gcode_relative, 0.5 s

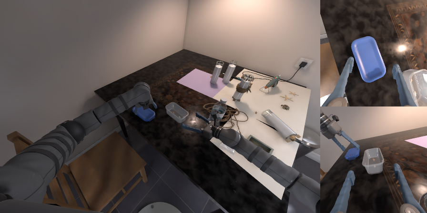R 604 -122 822, 63 71 -31, 75 -66 0, 124. L 661 178 827, 40 8 -91, 43 -90 11, 124. Camera 101 10 1429, 70 9 -71, 12 -99 0

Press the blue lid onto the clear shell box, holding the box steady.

T2 G91 G1 X11.3 Y14.2 Z11.8 A-4.9 B16.1 C18.0 S124.0
